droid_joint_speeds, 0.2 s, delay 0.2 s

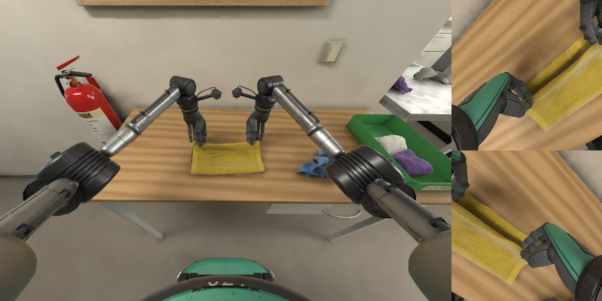R joints 63 15 -44 62 50 -100 26, 553 -105 882, -61 4 -80, 79 11 -60, 1, tips 17 42 123, 21 58 125, 4 58 125, -13 53 122, -27 54 109. L joints 65 18 -50 65 56 -98 30, 544 99 883, -61 -3 -79, -79 10 61, 2, tips 17 -42 122, 21 -60 125, 4 -58 125, -12 -55 122, -28 -56 109. Torso joints 266. Base. Head 0 43. Camera 126 0 1316, 66 0 -75, 0 -100 0

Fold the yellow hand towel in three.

[0.17, -0.22, -0.04, -0.58, -0.03, 0.14, -0.21, 1.00, 0.000, 0.000, 0.000, 0.000, 0.000, 0.000, 0.000, 0.000, -0.005, 0.000, 0.000, 0.000, -0.001, -0.005, 0.000, 0.11, -0.19, -0.04, -0.50, -0.02, 0.10, -0.21, 1.00, 0.000, 0.000, 0.000, 0.000, 0.000, 0.000, 0.003, 0.008, -0.006, 0.000, 0.000, 0.000, 0.000, 0.000, 0.000, 0.000, 0.000, 0.000, 0.00, 0.00, 0.00]
